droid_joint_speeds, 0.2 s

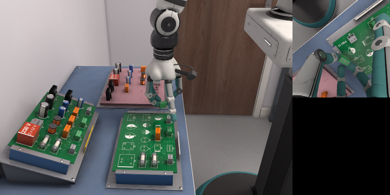R joints -16 33 127 2 19 14, 447 117 73, 1 1 -100, 100 1 1, 17, tips 0 -18 146, 100 -33 140, 11 15 146, -7 10 143, -88 -29 145. Torso joints 816. Base. Camera 455 846 516, 5 -86 -51, -100 -5 -1

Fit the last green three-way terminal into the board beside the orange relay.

[-0.23, -0.02, -0.01, -0.03, 0.01, 1.29, 0.99, 0.000, 0.000, 0.000, 0.000, 0.000, 0.000, 0.000, 0.000, 0.000, 0.000, 0.000, 0.000, 0.000, 0.000, 0.000, 0.000, 0.000, 0.000, 0.00]
